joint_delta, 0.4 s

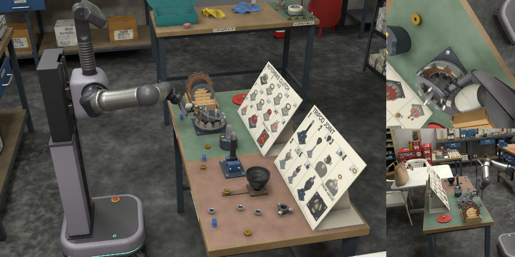R joints 113 34 61 120 -129 -66 -86, 542 -43 95, 99 6 -14, -14 -5 -99, 0, tips 13 32 104, 20 43 105, 5 42 105, -9 37 47. Torso joints 665. Base. Camera 283 -1896 1123, 10 85 -52, 99 -13 -2

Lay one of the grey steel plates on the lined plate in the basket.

R478498495499472500513500t501517493i499494498m500494497r500500500 T501 B500500500
